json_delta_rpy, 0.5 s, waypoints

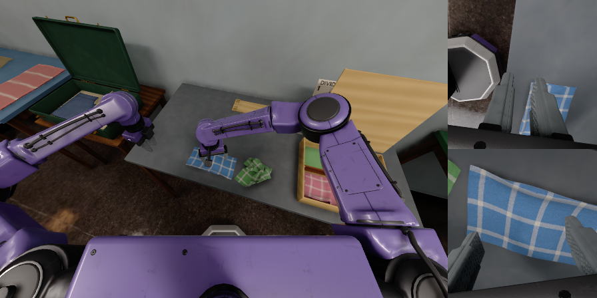R 459 41 94, 2 -8 -100, -13 99 -8, 91. L 460 299 201, 1 -1 -100, 95 -31 1, 22. Base. Head 0 57. Camera 120 0 708, 54 0 -84, 0 -100 0

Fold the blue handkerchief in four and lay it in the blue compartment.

{"right": {"position": {"x": 32.4, "y": 20.3, "z": -2.6}, "rotation": {"roll": 4.4, "pitch": 1.3, "yaw": -25.5}, "grip": 1.00}, "left": {"position": {"x": 0.3, "y": 0.4, "z": 0.4}, "rotation": {"roll": 0.2, "pitch": 0.3, "yaw": 0.0}}, "base": {"forward": 0.0, "left": 0.0, "turn_left": -0.1}, "head": {"pan": 0.0, "tilt": -0.1}}
